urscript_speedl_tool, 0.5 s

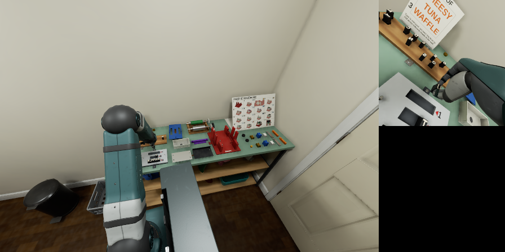R -266 730 611, 1 100 1, -17 0 99, 4, tips 15 33 124, 15 61 125, 6 44 70. Base. Head -105 41. Camera 797, 0 66 75, 100 0 0

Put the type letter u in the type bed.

speedl(in_tool([0.001, -0.031, 0.003, 0.07, 0.00, 0.00]), a=5)
rq_move(254)
set_thumb([0.000, 0.000, 0.000])
set_index([0.000, 0.000, 0.000])
set_middle([0.000, 0.000, 0.000])
set_base([0.000, 0.000, 0.000])
set_head([0.00, 0.00])
